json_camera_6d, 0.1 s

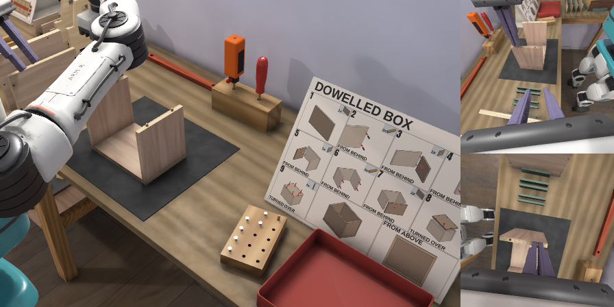R -283 -201 1202, -1 76 65, 63 -50 60, 4. L -513 -231 1229, 57 77 30, -42 58 -69, 34. Base. Camera 812, 1 -76 -65
{"right": {"position": [-0.283, -0.201, 1.202], "rotation": [-0.776, -0.416, 0.475, 0.631, -0.498, 0.595], "gripper": 0.004}, "left": {"position": [-0.513, -0.231, 1.229], "rotation": [0.705, -0.269, -0.657, -0.425, 0.582, -0.694], "gripper": 0.034}, "base": [0.000, 0.000, 0.000]}

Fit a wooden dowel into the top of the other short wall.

{"right": {"position": [-0.283, -0.194, 1.208], "rotation": [-0.776, -0.415, 0.475, 0.631, -0.497, 0.596], "gripper": 0.000}, "left": {"position": [-0.513, -0.231, 1.229], "rotation": [0.705, -0.269, -0.656, -0.425, 0.581, -0.694], "gripper": 0.034}, "base": [0.000, 0.000, 0.000]}
